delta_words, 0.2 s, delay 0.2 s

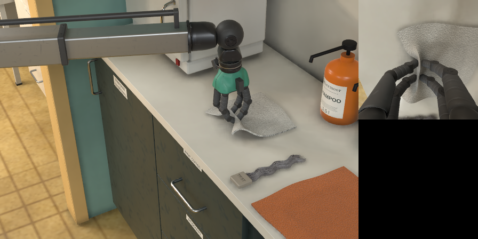R 112 926 1355, 5 100 3, 88 -6 47, 2, tips 18 -5 147, 18 13 146, -18 9 147, -18 -9 147. Camera 1855, -2 57 82, 100 4 0

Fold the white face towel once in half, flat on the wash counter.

R right 1 up 2 tipaway 2 tipright 5 close 2t500515492i500478490m500477488r500522489
